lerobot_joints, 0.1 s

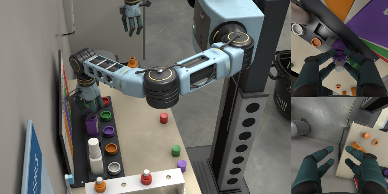R joints 114 86 -113 136 92 -90 -58, 337 -294 999, 0 0 -100, -32 95 0, 28, tips 19 -22 131, 19 22 131, -19 22 131, -19 -22 131. L joints 87 32 -96 82 -91 83 3, 534 143 936, 0 0 -100, 68 -73 0, 15, tips 19 17 130, 19 -15 130, -19 -15 130, -19 16 130. Torso joints 724. Base. Camera 460 1059 1789, -10 -75 -66, -99 13 0
{"right_j1.pos": 113.9, "right_j2.pos": 86.0, "right_j3.pos": -112.5, "right_j4.pos": 136.4, "right_j5.pos": 91.9, "right_j6.pos": -89.7, "right_j7.pos": -58.4, "right_grip.pos": 25, "right_thumb_x.pos": 18.6, "right_thumb_y.pos": -21.8, "right_thumb_z.pos": 131.4, "right_index_x.pos": 18.6, "right_index_y.pos": 21.9, "right_index_z.pos": 131.4, "right_middle_x.pos": -18.6, "right_middle_y.pos": 22.0, "right_middle_z.pos": 131.3, "right_ring_x.pos": -18.6, "right_ring_y.pos": -21.9, "right_ring_z.pos": 131.1, "left_j1.pos": 87.5, "left_j2.pos": 31.9, "left_j3.pos": -96.0, "left_j4.pos": 82.0, "left_j5.pos": -91.3, "left_j6.pos": 82.5, "left_j7.pos": 3.0, "left_grip.pos": 14, "left_thumb_x.pos": 18.5, "left_thumb_y.pos": 16.7, "left_thumb_z.pos": 130.0, "left_index_x.pos": 18.6, "left_index_y.pos": -14.8, "left_index_z.pos": 129.6, "left_middle_x.pos": -18.6, "left_middle_y.pos": -15.0, "left_middle_z.pos": 129.9, "left_ring_x.pos": -18.6, "left_ring_y.pos": 15.7, "left_ring_z.pos": 130.1, "t1.pos": 724.0, "forward.pos": 0.0, "left.pos": 0.0, "turn_left.pos": 0.0}

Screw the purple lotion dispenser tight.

{"right_j1.pos": 114.1, "right_j2.pos": 86.0, "right_j3.pos": -112.3, "right_j4.pos": 136.3, "right_j5.pos": 92.2, "right_j6.pos": -90.0, "right_j7.pos": -58.4, "right_grip.pos": 25, "right_thumb_x.pos": 18.6, "right_thumb_y.pos": -21.8, "right_thumb_z.pos": 131.4, "right_index_x.pos": 18.6, "right_index_y.pos": 21.5, "right_index_z.pos": 131.6, "right_middle_x.pos": -18.6, "right_middle_y.pos": 22.4, "right_middle_z.pos": 131.3, "right_ring_x.pos": -18.6, "right_ring_y.pos": -22.5, "right_ring_z.pos": 131.5, "left_j1.pos": 88.8, "left_j2.pos": 32.0, "left_j3.pos": -97.5, "left_j4.pos": 82.1, "left_j5.pos": -89.9, "left_j6.pos": 82.0, "left_j7.pos": 23.0, "left_grip.pos": 30, "left_thumb_x.pos": 18.9, "left_thumb_y.pos": 24.7, "left_thumb_z.pos": 131.5, "left_index_x.pos": 18.6, "left_index_y.pos": -25.8, "left_index_z.pos": 131.6, "left_middle_x.pos": -18.6, "left_middle_y.pos": -25.0, "left_middle_z.pos": 130.9, "left_ring_x.pos": -18.6, "left_ring_y.pos": 24.0, "left_ring_z.pos": 131.1, "t1.pos": 722.1, "forward.pos": 0.0, "left.pos": 0.0, "turn_left.pos": 0.0}
